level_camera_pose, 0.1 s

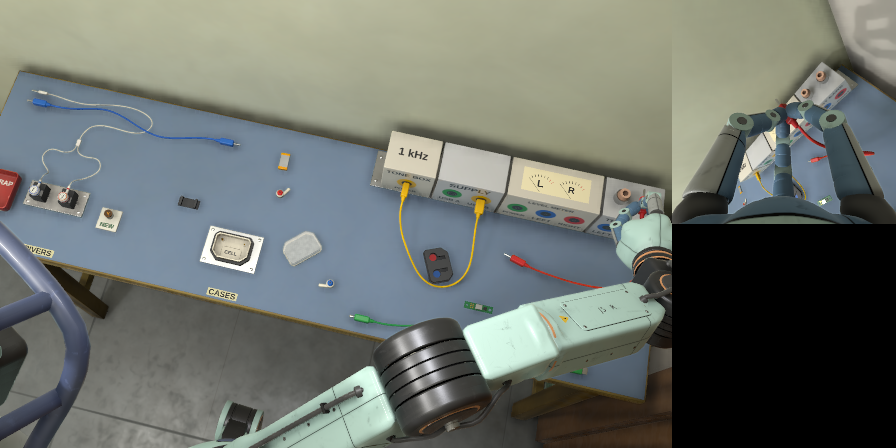R 478 1068 403, 24 59 77, -2 79 -61, 2, tips 0 -4 145, 11 5 146, -10 4 146. Base. Camera 1323, 1 94 33, 100 -1 0
R620767351524559577498579439002t500500500i500500500m500500500 B500500500

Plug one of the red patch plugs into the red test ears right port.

R625779347524561576493579439022t500510494i465489473m535489473
